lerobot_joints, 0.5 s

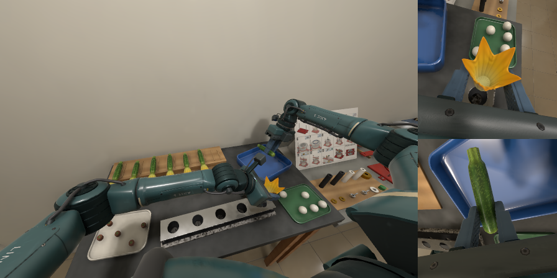R joints 75 66 -80 71 -77 86 6, 479 -441 110, -4 29 -95, -5 -96 -29, 22. L joints 67 -9 -93 87 -116 35 4, 305 -307 121, -5 -82 -57, -100 6 0, 46. Torso joints 455. Base. Head -18 37. Camera 112 -27 537, 76 -25 -60, -31 -95 0
{"right_j1.pos": 75.1, "right_j2.pos": 66.5, "right_j3.pos": -79.7, "right_j4.pos": 71.1, "right_j5.pos": -77.2, "right_j6.pos": 86.2, "right_j7.pos": 5.6, "right_grip.pos": 20, "left_j1.pos": 67.1, "left_j2.pos": -8.5, "left_j3.pos": -92.9, "left_j4.pos": 86.8, "left_j5.pos": -116.0, "left_j6.pos": 34.5, "left_j7.pos": 4.3, "left_grip.pos": 42, "t1.pos": 454.9, "forward.pos": 0.0, "left.pos": 0.0, "turn_left.pos": 0.0, "pan.pos": -18.2, "tilt.pos": 36.9}

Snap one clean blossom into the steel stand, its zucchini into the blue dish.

{"right_j1.pos": 71.6, "right_j2.pos": 75.6, "right_j3.pos": -80.5, "right_j4.pos": 80.8, "right_j5.pos": -90.6, "right_j6.pos": 70.9, "right_j7.pos": -5.5, "right_grip.pos": 15, "left_j1.pos": 67.3, "left_j2.pos": -8.5, "left_j3.pos": -92.8, "left_j4.pos": 86.9, "left_j5.pos": -115.9, "left_j6.pos": 34.7, "left_j7.pos": 4.3, "left_grip.pos": 40, "t1.pos": 454.9, "forward.pos": -0.1, "left.pos": 0.0, "turn_left.pos": 0.0, "pan.pos": -18.2, "tilt.pos": 36.9}
